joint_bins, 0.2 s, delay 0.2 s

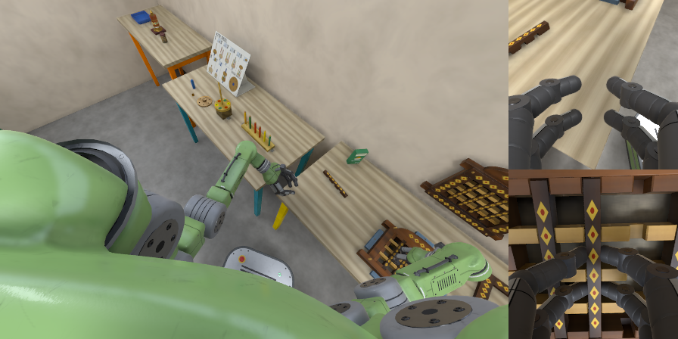R joints 52 -18 61 42 31 -98 98, 335 -515 25, 5 -4 -100, -50 -87 1, 6, tips 18 -10 146, 18 12 146, -18 12 145, -18 -10 145. L joints -1 -18 63 34 88 -105 22, 450 -13 104, -7 -82 -57, -100 9 0, 23, tips 18 20 147, 18 -19 146, -18 -19 146, -18 19 147. Torso joints 751. Base. Camera 93 23 839, 46 17 -87, 35 -94 0

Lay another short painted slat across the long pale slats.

128 128 128 128 128 128 128 18 128 102 143 128 163 152 128 161 150 128 95 150 128 128 128 128 128 128 128 46 128 128 128 128 128 128 128 128 128 128 128 128 128 128 128 128
